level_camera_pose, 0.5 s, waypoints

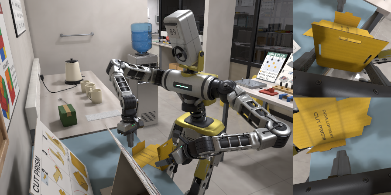R -87 562 940, 0 100 0, -64 0 -77, 0. L 71 578 850, -63 58 52, 64 1 77, 107. Base. Camera 615, -1 33 94, 100 2 0
R478641485500600500436500423000 L518645463437558552564501577107 B500500500

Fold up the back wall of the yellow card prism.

R473642466 L518644463435558549564507577095
